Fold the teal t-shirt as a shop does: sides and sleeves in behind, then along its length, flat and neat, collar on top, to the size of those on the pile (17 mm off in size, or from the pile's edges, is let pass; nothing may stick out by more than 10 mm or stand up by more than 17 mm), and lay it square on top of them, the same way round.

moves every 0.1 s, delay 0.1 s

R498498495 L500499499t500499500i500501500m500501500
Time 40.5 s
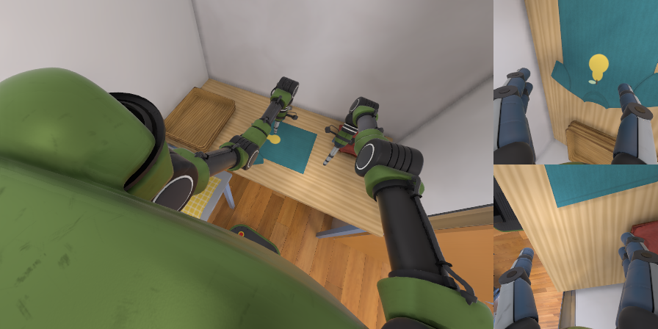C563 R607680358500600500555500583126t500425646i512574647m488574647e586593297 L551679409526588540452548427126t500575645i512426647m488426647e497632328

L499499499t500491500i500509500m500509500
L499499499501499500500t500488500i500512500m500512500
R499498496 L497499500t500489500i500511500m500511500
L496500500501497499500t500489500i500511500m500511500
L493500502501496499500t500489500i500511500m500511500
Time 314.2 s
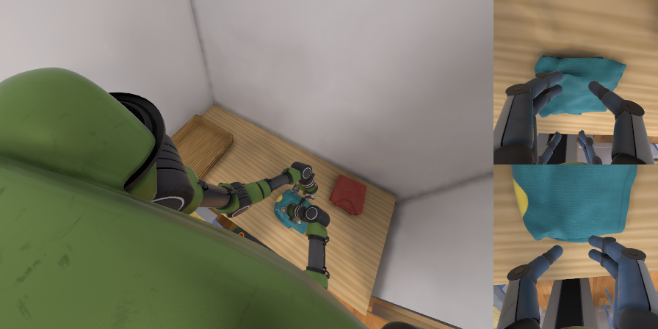C563 R559730289502600500583499444038t500472645i512527646m488527646e549656198 L580730319501600498583499444038t500528645i512473647m488473646e490651291

R526500481 L526499482
R526502482 L526501481501500500500
R526504482 L526503481
R525504482 L525503482
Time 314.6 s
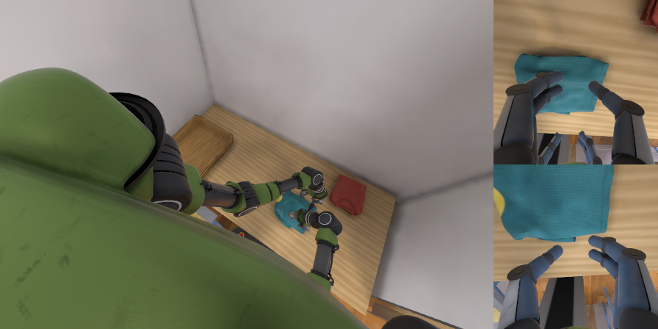C563 R569730282499600500583500444038t500472645i512527646m488527646e545655197 L589730313500600500583500444038t500528645i512473647m488473646e498649291

R524504482 L524503483
R520503485 L520503485
R516503488 L516502488
R510502492 L510501492
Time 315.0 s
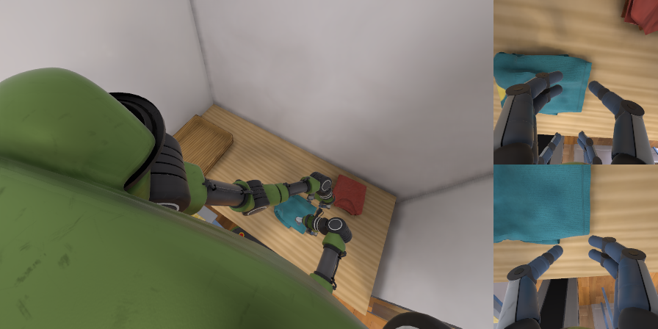C563 R577732277499600500583500444038t500472645i512527646m488527646e542655199 L597732307500600500583500444038t500528645i512473647m488473646e506645291

R506501495 L506500495
hold
hold
hold
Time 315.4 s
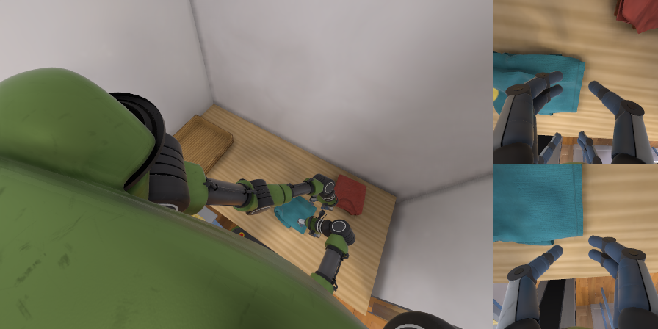C563 R579732275500600499583500444038t500472645i512527646m488527646e542655199 L600732305500600500583500444038t500528645i512473647m488473646e509643291

hold
hold
hold
R498499500
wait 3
R499500500
R499504500e500505501 L499504500e501504501
R499512500e500513501 L499512500e501512501
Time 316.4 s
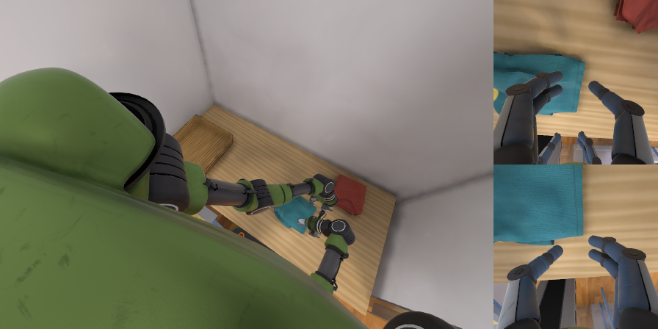C563 R579732275500600499583500444038t500472645i512527646m488527646e542655199 L600732305500600500583500444038t500528645i512473647m488473646e509643291

R499522500e500521501 L499522500e502519501
R499528500e501525501 L499528500e503523501
R499530500e501526501 L499529500e503524501
R499528500e500526501 L499528499e502524501
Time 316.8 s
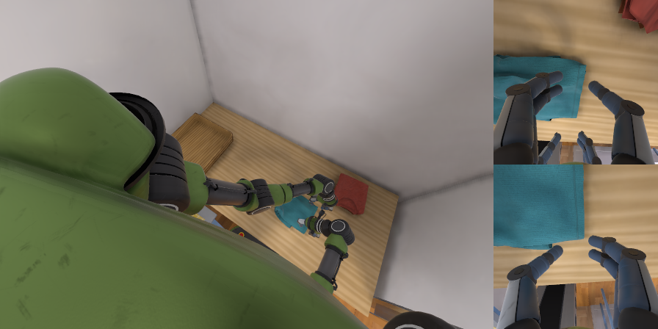C563 R579733275500600499583500444038t500472645i512527646m488527646e542655200 L600733305500600500583500444038t500528645i512473647m488473646e510642291

R499522500e500525500 L499522499e499526500
R499514499e499521499 L498514499e497523499
hold
hold
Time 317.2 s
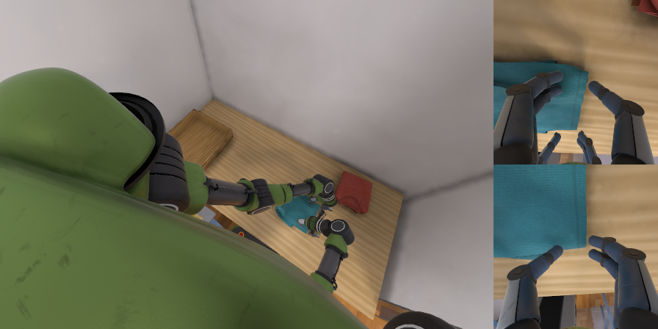C563 R579733275500600499583500444038t500472645i512527646m488527646e542655200 L600733305500600500583500444038t500528645i512473647m488473646e509643291

L499499500
R499500500
hold
hold
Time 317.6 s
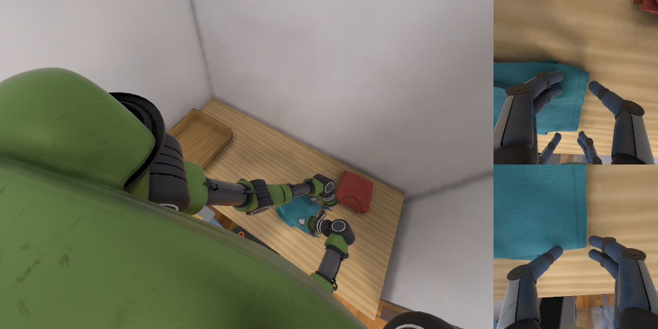C563 R579732275500600499583500444038t500472645i512527646m488527646e542655200 L600732305500600500583500444038t500528645i512473647m488473646e509643291

R499500500501500500500 L499500500
R498502500 L498502499
R498504501502500499500 L498504499499500500500
R498506502502500498500 L498506498
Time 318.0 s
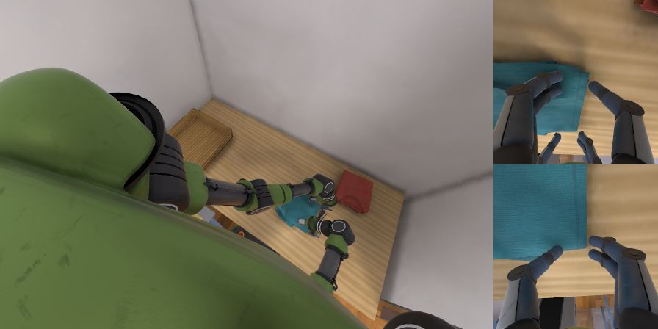C563 R579733275500600500583500444038t500472645i512527646m488527646e542655199 L600733305500600500583500444038t500528645i512473647m488473646e509643291

R499507502503500498500 L498506498
R499507502503500498500 L498507498
R498506502 L498506499500500501500
R498505501502500499500 L498505499
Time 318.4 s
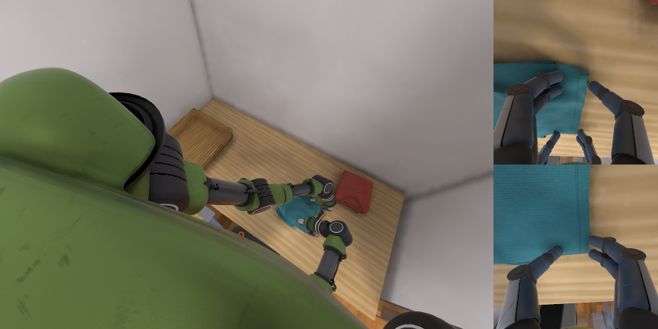C563 R579735276502600504583500444038t500472645i512527646m488527646e541655199 L599735305499600499583500444038t500528645i512473647m488473646e511642291

R498503501 L498503499
hold
R499500500
hold
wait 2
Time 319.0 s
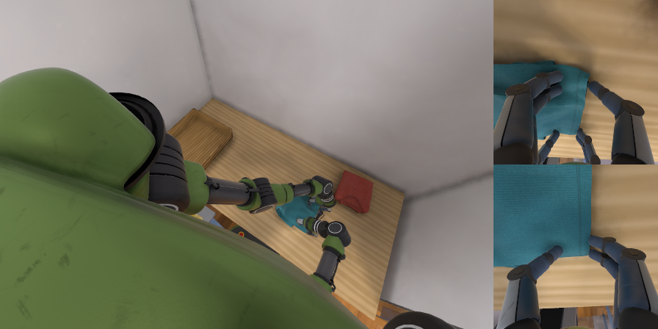C563 R579736277502600505583501444038t500472645i512527646m488527646e541655199 L599736305499600499583501444038t500528645i512473647m488473646e512641292

R499501500 L499502499
R499502500 L499503499
R499502500 L499504499
R499502500 L499504500
R499502500 L498505500
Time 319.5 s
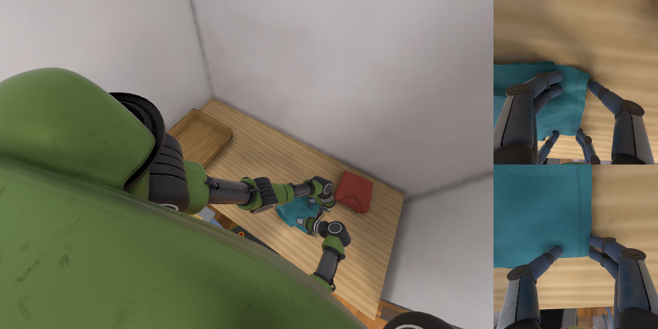C563 R579737277502600505583501444038t500472645i512527646m488527646e542655199 L599737305499600499583501444039t500528645i512473647m488473646e513640292

R499502500 L498506499m500501501
L498504499
R500502500
L498503499499501499500
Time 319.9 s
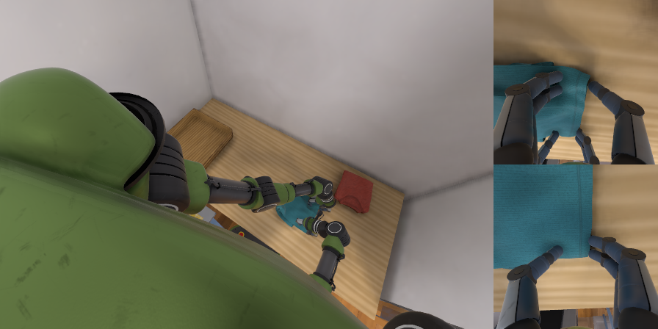C563 R579737277502600505583501444038t500472645i512527646m488527646e542655200 L600738305498600499583501444038t500528645i512473646m488473646e515640293

Rt500500501
L498503499499500499500
hold
Li500501501m500500502
Rt500499500
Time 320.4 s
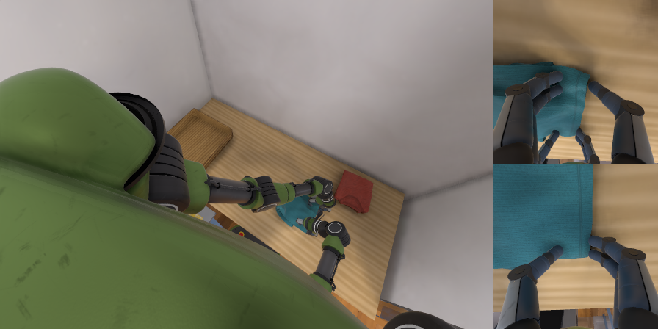C563 R579737277502600505583501444037t500472646i512527646m488527646e542655200 L600737305499600499583501444038t500528645i512473646m488473646e514640293

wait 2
Rt500504500i500495500m500495500 Lt500495500i500506500m500506500
hold
Rt500504500 L498503499t500495500i500506500m500506500
Rt500504500i500495500m500495500 Lt500495500i500506500m500506500
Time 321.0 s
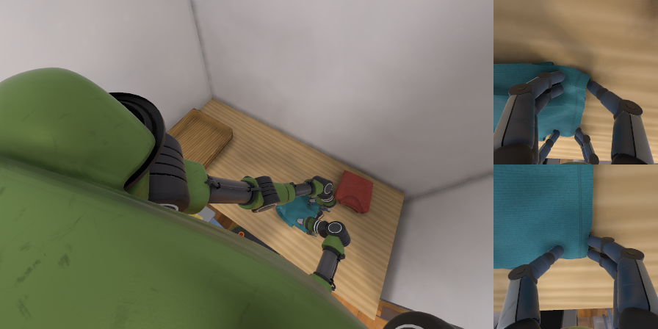C563 R579737277502600505583501444033t500474645i512524646m488524646e542655200 L600737305498600499583501444032t500525645i512476647m488475647e514640292

Rt500504500m500495500 L498502499t500495500i500506500
Rt500504500i500495500m500495500 L498503499t500495500i500506500m500505500
Rt500504500i500495500m500495500 Lt500495500i500506500m500505500
Rt500504500i500495500m500495500 Lt500495500i500506500
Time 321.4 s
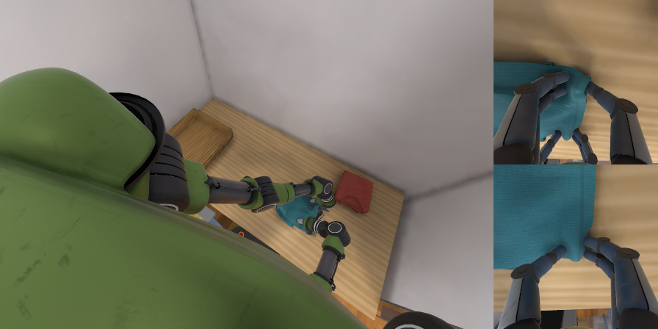C563 R579737277502600505583501444024t500478645i512519646m488518646e542655200 L600737305499600499583500444021t500519645i512482647m488480646e514640292

Rt500504500i500495500m500495500 Lt500495500i500506499m500504500
R500502499t500504500i500495500m500495500 Lt500495500i500506500m500504501
Rt500504500i500495500m500495500 L498503499t500495500i500505500
Ri500495500m500495500 Lt500495500i500505500m500504501
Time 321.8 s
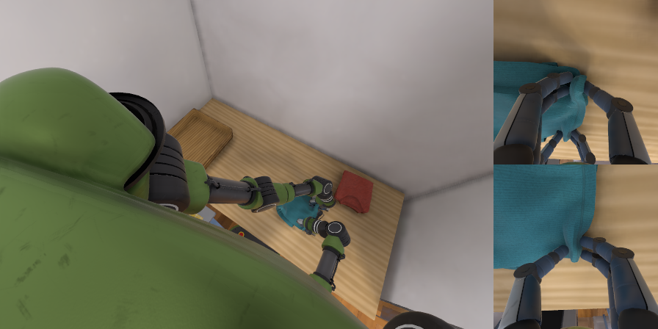C563 R579737277502600505583501444015t500481645i512514647m488513647e542655199 L600738305499600499583500444010t500514645i512488647m488485646e514640292

Rt500501501i500495500m500495500 L498504499t500495500i500506500m500505500
Rt500499501i500494500m500494500 Lt500495500i500506500m500505500
Rt500499500i500494499m500494499 Lt500495500i500506500
Ri500494499m500494499 L498503499t500494499i500501499m500504500
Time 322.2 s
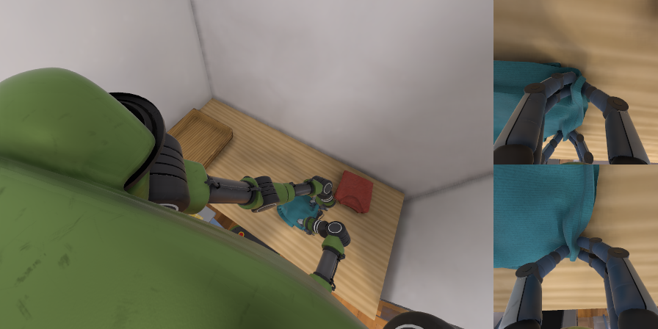C563 R579737277502600505583501444009t500482645i512509647m488508647e543655200 L600737305499600499583500444001t500509646i512493647m488489646e514640293

Ri500494499m500494499 Lt500498499m500505500
Ri500495500m500494500
R499501499m500497499 Lt500492497i500506498m500504499
Rt500510497i500492496m500492496 Lt500483492i500513495m500510495
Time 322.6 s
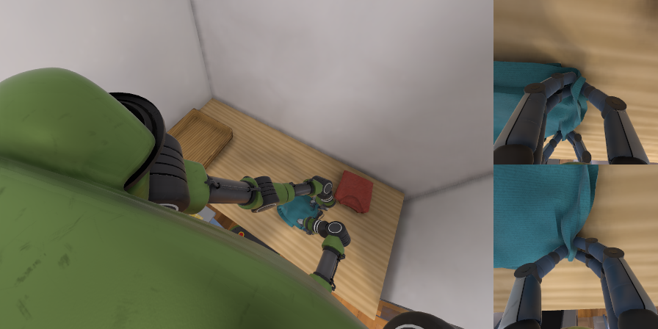C563 R579737277502600505583501444006t500481645i512505647m488504647e542655200 L600737305499600499583500444000t500508646i512492647m488491647e514640293

Rt500519493i500486492m500485492 Lt500476486i500519491m500516492
R499502499t500523490i500482490m500482490 Lt500477486i500519491m500517492
Rt500522490
Ri500484491 L498503499
hold
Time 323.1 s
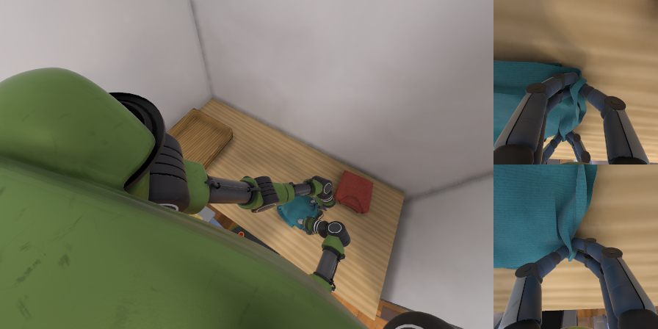C563 R579738277502600505583501444002t500483644i512502646m488502646e542655199 L600738305499600499583500444000t500505645i512494646m488492646e514640292

hold
R500502499 L498504499
hold
L498503499
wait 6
L498504499
hold
L498503499
hold
hold
R499500499 L497501499
R499498499 L497499499
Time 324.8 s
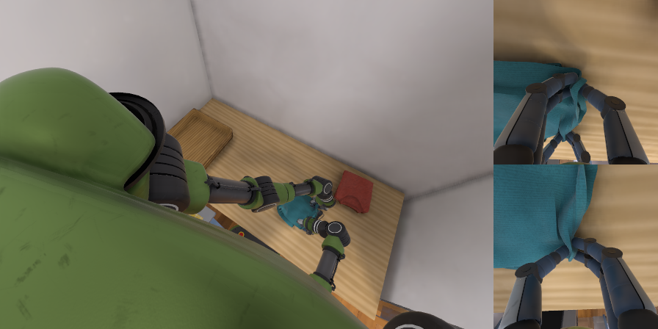C563 R579738277502600505583501444002t500483644i512502646m488502646e542655200 L600738305499600499583500444000t500505645i512494646m488492646e514640293

R498491500499500499500 L496492500
R497483501 L494484501
R496475501 L493475503
R495471501500500499500 L492471504
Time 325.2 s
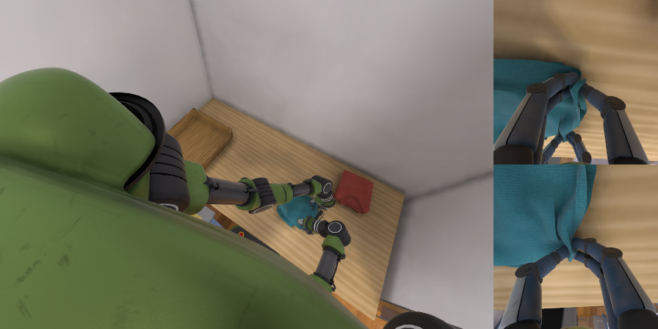C563 R578735277503600504583500444002t500484644i512502646m488502646e541655198 L598735305499600498583500444000t500505645i512495646m488492646e510642291

R492470503 L490470505
R490471506500500499500 L488471506499500501500
R487472508501500499500 L486472508
R486473509 L485472509
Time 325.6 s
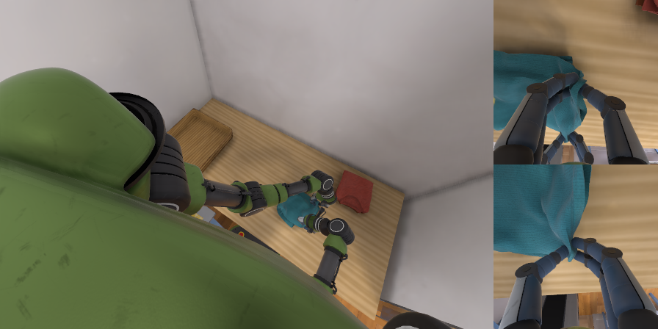C563 R577725278504600504583499444001t500484644i512502646m488502646e541654196 L596725307499600498583500444000t500505645i512495646m488492646e503646290

R484473510502500499500 L484473510499500501500
R484473510 L484473509
R484473510502500499500 L484473509499500501500
R484474510 L484474509499500501500
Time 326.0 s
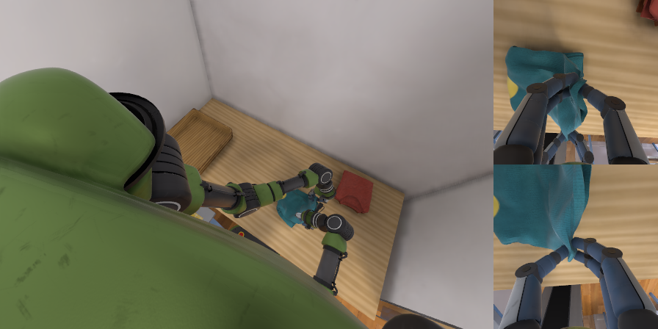C563 R572716282505600506583499444001t500484644i512502646m488502646e542654193 L591716310498600497583500444000t500505645i512495646m488492646e497649290

R485476509502500499500 L485476509
R487479508 L487479508499500501500
R491485505 L490485506
R494491503 L494490503
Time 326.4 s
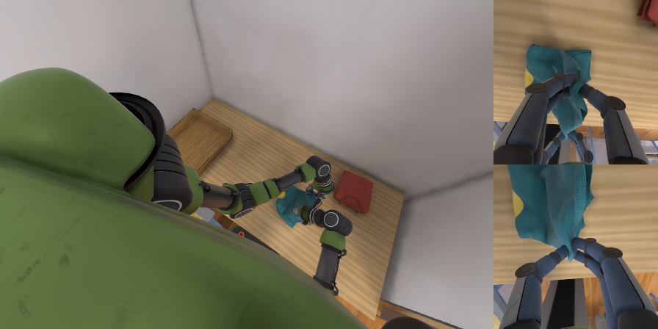C563 R567707285506599508583499444001t500484644i512502646m488502646e544654191 L586707313498600496583500444000t500505645i512495646m488492646e494650290

R497496501
R498498500
hold
hold
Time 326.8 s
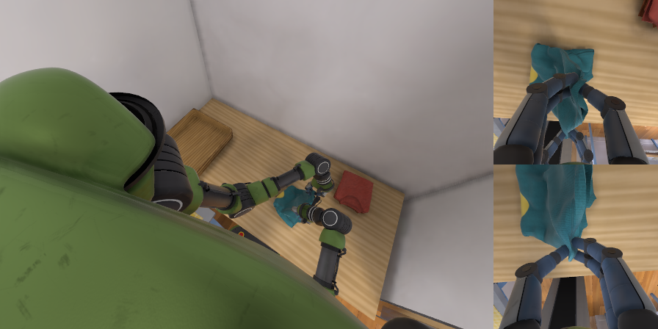C563 R566705286506599508583499444001t500484644i512502646m488502646e545654191 L585705314497600496583500444000t500505645i512495646m488492646e493651290

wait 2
R498499500 L498499500
R497498501 L497498501
R495495503 L494495503
R492493505 L491492505
R487489508 L487489509
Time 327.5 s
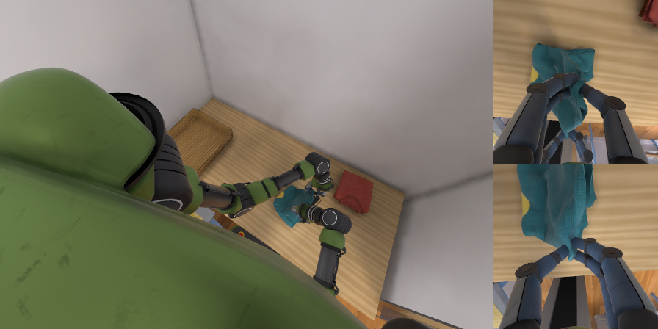C563 R565704286506599508583499444001t500484644i512502646m488502646e545654192 L584704314497600496583500444000t500505645i512495646m488492646e493651290

R483485511 L483485512
R477481515501500500500 L478481515
R473478518 L474478518
R469478520 L470477521
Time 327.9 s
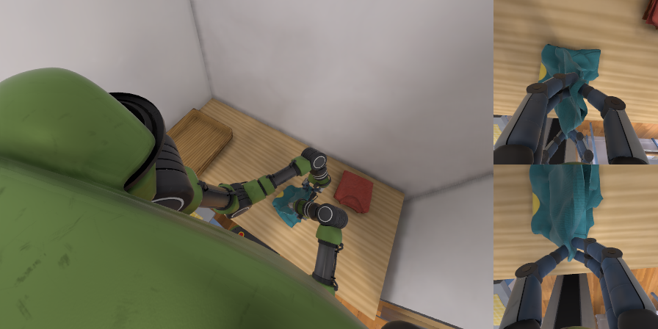C563 R560700290506599508583499444001t500484644i512502646m488502646e548654193 L579700318497600496583500444000t500505645i512495646m488492646e490652290

R467479522501500501500 L467479523
R465483524500500503500 L464483524
R463486526501500505500 L463487526501500500500
R462491527500500506500 L462491527
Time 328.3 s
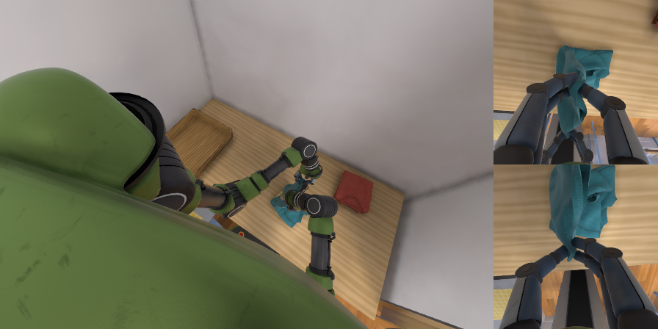C563 R549693298506599509583500444001t500484644i512502646m488502646e552656199 L568693326498600496583500444000t500505645i512495646m488492646e485653291

R462495526501499507500 L462495527
R462500526501499507500 L462500527501500500500
R463504526501499507500 L463504527502500501500
R463509526501500506500 L463509526503500501500
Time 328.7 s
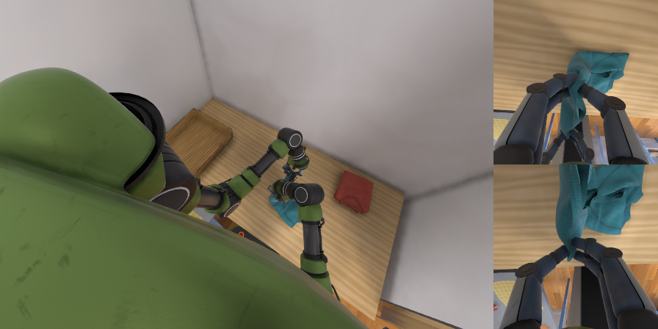C563 R536691307498600509583507444001t500484644i512502646m488502646e554657208 L555690336498600497583499444000t500505645i512495646m488492646e479654291

R464513525501500506500 L464513526503500502500
R464517524501500506500 L464517525503500502500
R465519524501500506500 L465519525503500502500
R466521524501500505500 L466521524503500502500
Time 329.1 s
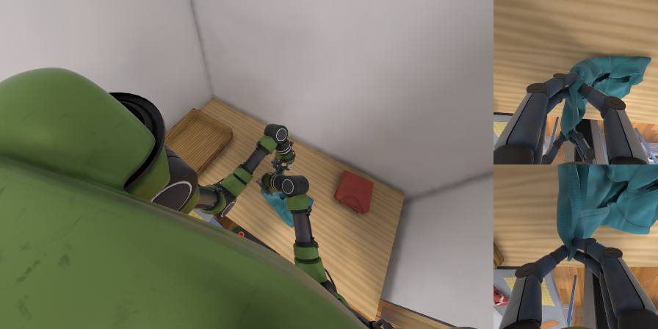C563 R523695317492599510582512444001t500483644i512502646m488502646e554657217 L543695345497600499583502444000t500505645i512495646m488492646e475655291

R467523523500499504500 L467523523503500502500
R468526521500499503500 L468526521503500502500
R470528520 L470529520503500502500
R471530519 L471531520502500502500
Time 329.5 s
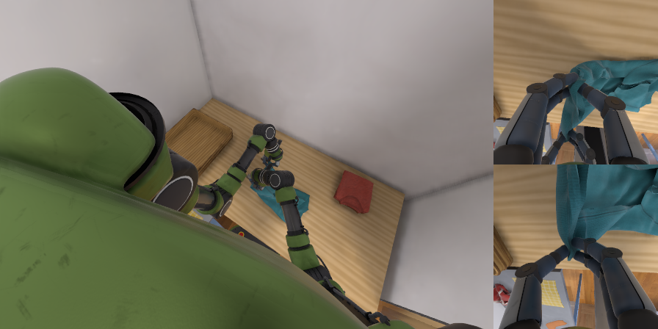C563 R512703325487599509582516445001t500483644i512502646m488502646e552656226 L531703354495600502583505444000t500505645i512495646m488492646e472655291

R472531519 L472532519502500503500
R473533518 L473532518502500503500
R475534517 L475534517502500503500
R477535515 L477535515502500502500
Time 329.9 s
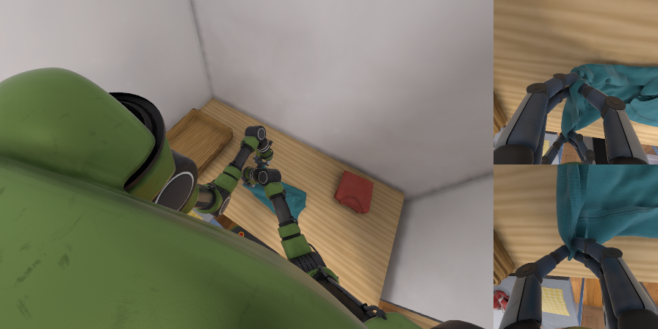C563 R502714332486599509582517445001t500483644i512502646m488502646e548655235 L521714361492600505582509444000t500505645i512495646m488492646e471655292

R480534513 L480534512502500502500
R484531510 L483531510502500502500
R487527507 L486526508502500502500
R491521505 L490520505
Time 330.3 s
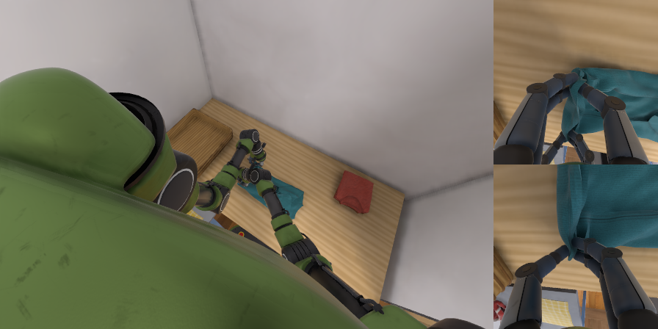C563 R494727338486599509582517445001t500483644i512502646m488502646e544652244 L514726366490599506582512444000t500505645i512495646m488492646e471655294

R493515503 L493515503
R495509502 L496509502
R497505500 L498505501
hold
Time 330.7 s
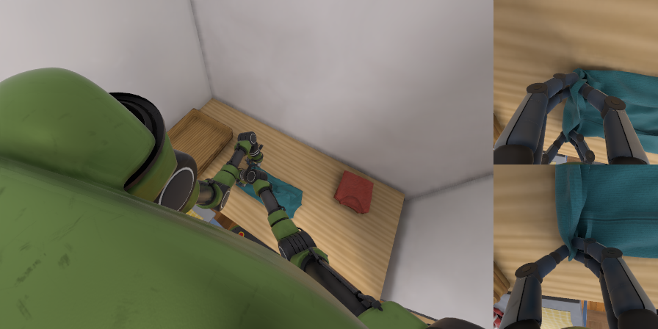C563 R491733339486599509582517445001t500483644i512502646m488502646e542650249 L511733368489599507582513444000t500505645i512495646m488492646e471654296

R500500499
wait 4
R501499498
L501499498
hold
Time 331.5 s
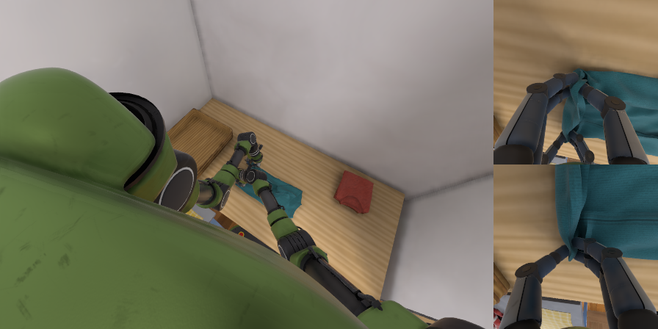C563 R491734340486599510582517445001t500483644i512502646m488502646e541649249 L511733369489599507582513444000t500505645i512495646m488492646e471654297

R501499498
hold
hold
R499499500m500484491 L499500499501500501500t500479488i500516492m500515493
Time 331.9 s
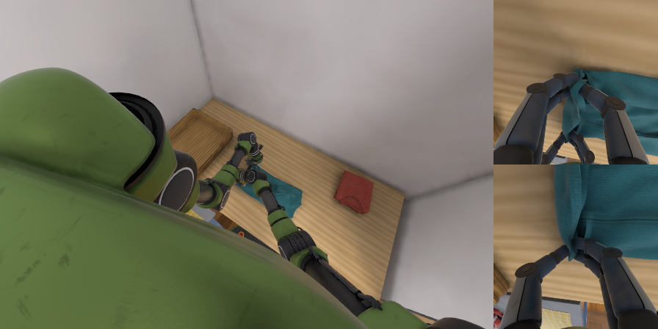C563 R491734339486599510582517445001t500483644i512502646m488502646e541649249 L511733369489599507582513444000t500505645i512495646m488492646e471654297

R498500501t500513494i500495495m500494495 L498500500t500490493i500507495m500507496
R496500502501500501500t500497499i500514500m500514500 L496500501t500511499i500488500m500490500
R495500502t500486501i500520501m500527501 L495500503501500501500t500524501i500477501m500479501
R494500503502500502500t500482502i500526501m500526501 L494500503t500528502i500477502m500477502
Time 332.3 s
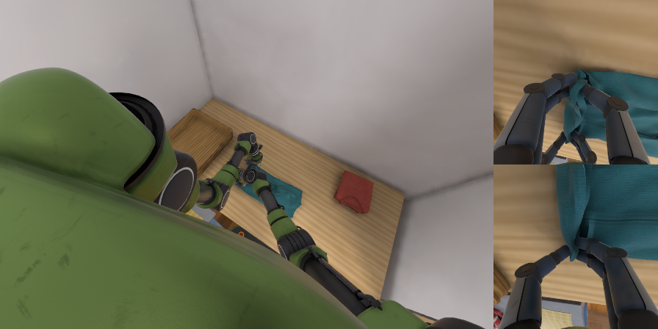C563 R490734340485598510581518445015t500480644i512512646m488513646e541649250 L510734369488599508582515445012t500514644i512487646m488484646e471654297

R493500503i500520501m500520500 L493500503501500502500t500519501i500482501m500484501
R493500503t500494501i500511500m500509500 L493500503501500502500t500508500m500493500
R493499503501500501500t500499500m500503500 L493500504
R494500503501500502500 L493500504501500502500i500499500
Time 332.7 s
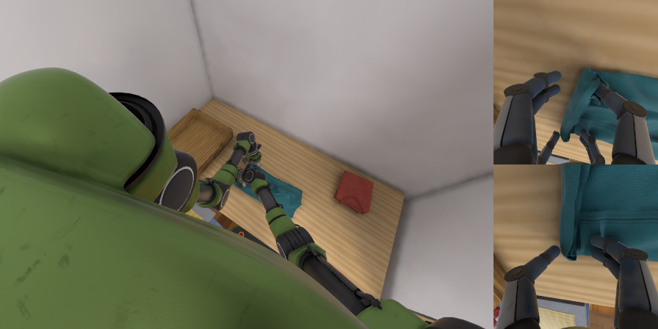C563 R488734342484598511581520445047t500467646i512531647m488531647e540648251 L508734371486599509582517445046t500532645i512470647m488469647e471654297

R494501503 L493500503
R493500504501501502500 L494500503502501502500
R493500504 L494500503
R493500503502500502500 L494500503502500502500
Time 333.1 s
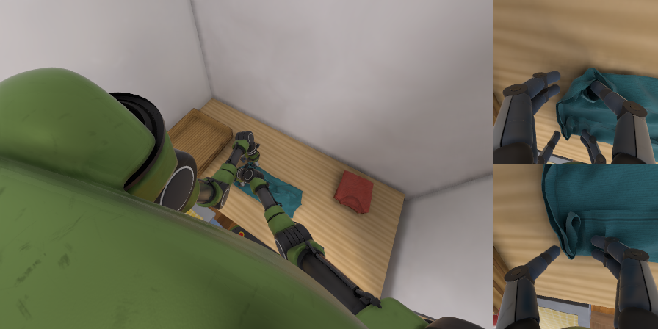C563 R486734343482598512581522445046t500468645i512531647m488531647e539647254 L505734372484598510581519444046t500532645i512469647m488469647e471654298

R494500503 L493500503
R495500502 L495500502
R496498501501500501500 L496499501
R497495500 L498496501
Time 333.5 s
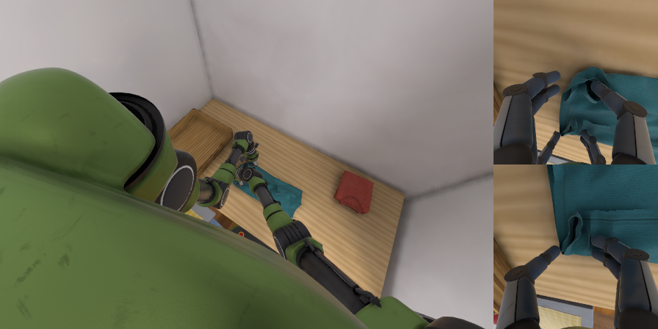C563 R484735345481597514580524445046t500468645i512531647m488531647e538646256 L503735374483598512581521445046t500532645i512469647m488469647e471654298

R498491499500500500500 L498491500499500499500
R497483498499500498500 L498482500498500497500
R496475497498500498500 L498475500497500495500
R499471495498500497500 L501472498496500494500
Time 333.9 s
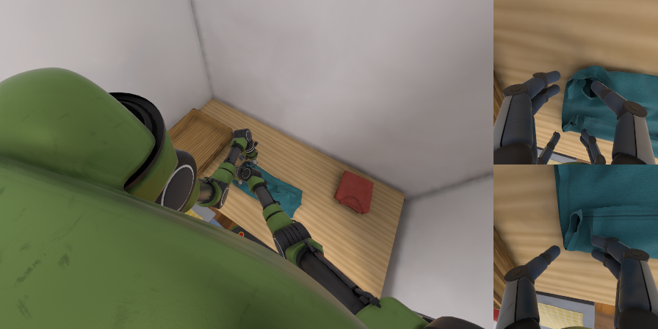C563 R482731345481597513581523445046t500468645i512531647m488531647e537646255 L502731374485598510581518445046t500532645i512469647m488469647e470654298

R503472491 L505472495496500494500
R508473488499500497500 L509472493496500494500
R509474487499500498500 L511474491496500494500
R508478489499500498500 L510478492496500495500
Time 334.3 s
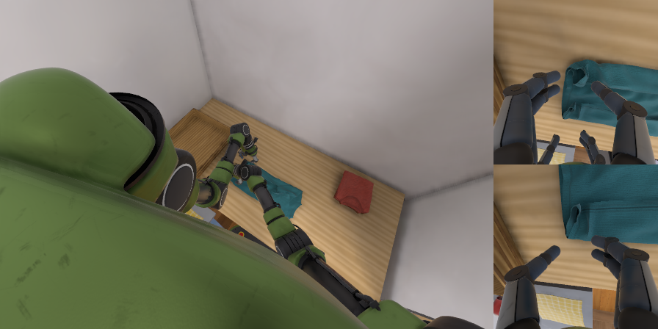C563 R484720342485598512581519445046t500468645i512531647m488531647e540650248 L505720372493600505582508444046t500532645i512469647m488469647e469654297

R506485491 L508485494497500496500
R503492495499500499500 L504491497
R502496497
hold
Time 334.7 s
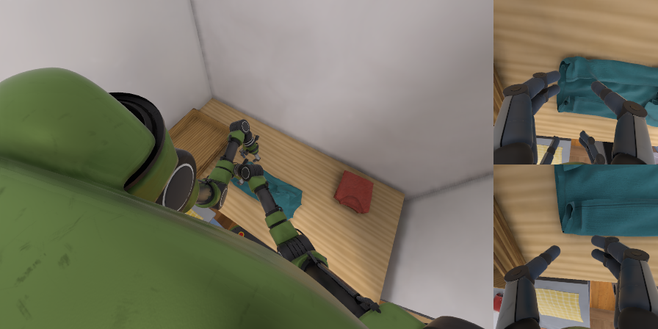C563 R485717340486598510581518445046t500468645i512531647m488531647e541651245 L507717371497600502583504444046t500532645i512469647m488469647e469654297

hold
hold
B500499500
B499491500
B497477500
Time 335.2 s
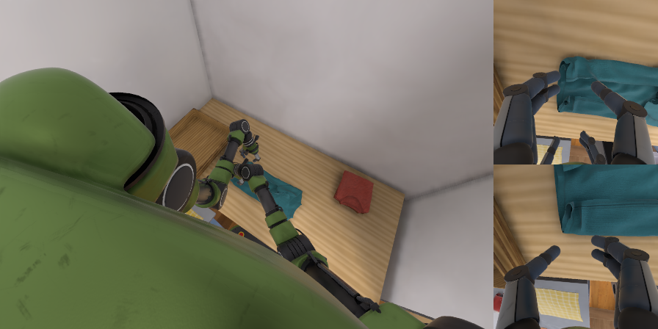C563 R486717340486598510581517445046t500468645i512531647m488531647e541651245 L507717371497600502583504444046t500532645i512469647m488469647e469654297

B495462500
L505497495 B493451500
B492445500
B492446499
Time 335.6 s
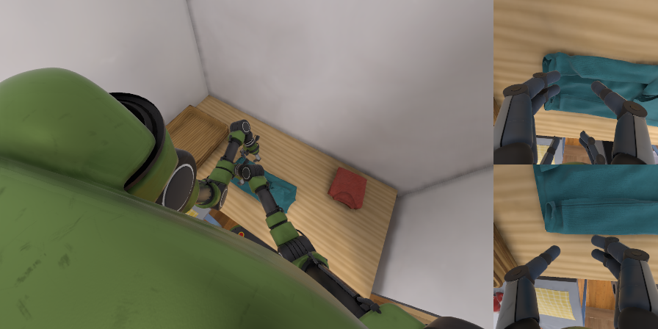C563 R487717338486599510581517445046t500468645i512531647m488531647e544651243 L508717370497600502583503444046t500532645i512469647m488469647e471654295

B493453499
B495465500
B497481501
hold
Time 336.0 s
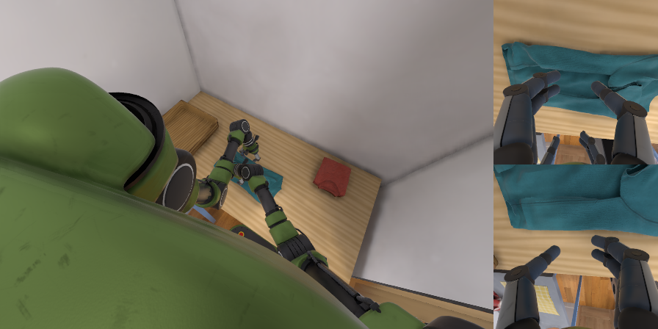C563 R484716341485598511581518445046t500468645i512531647m488531647e539651248 L505716372496600503583505444046t500532645i512469647m488469647e467654300

hold
hold
hold
hold
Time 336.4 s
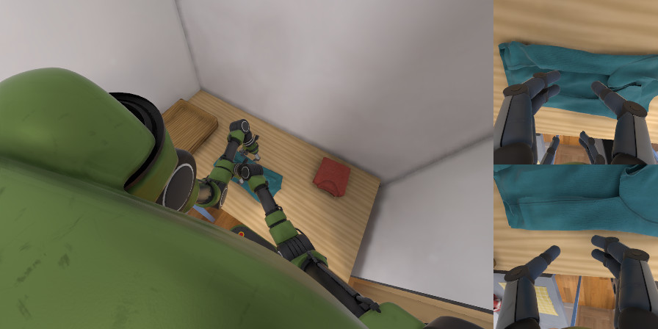C563 R486717339486599510581517445046t500468645i512531647m488531647e542651245 L507717371497600502583503444046t500532645i512469647m488469647e470654296

hold
hold
hold
hold
